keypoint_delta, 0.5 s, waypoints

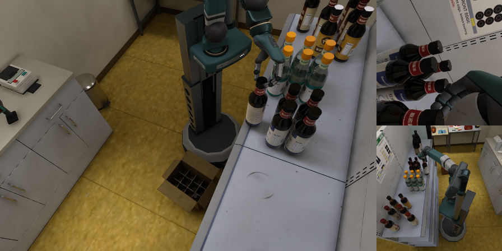R 182 591 526, -31 87 -38, 72 -5 -69, 25, tips 17 28 124, 22 67 125, 5 69 125. Base. Camera 2104, -8 85 53, 100 10 0

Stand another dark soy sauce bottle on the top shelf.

R522498505514499484495500506t502529489i498480492m500492497 B500500500
